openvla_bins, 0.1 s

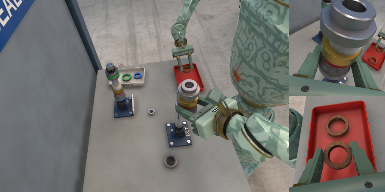R 232 -155 1064, 23 97 3, -97 23 -5, 46. L 122 24 543, -47 -26 85, 81 -50 29, 50. Base. Camera 1562, -12 -63 -76

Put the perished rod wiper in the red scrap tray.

128 130 130 128 128 128 83 128 128 128 128 128 128 91 128 128 128
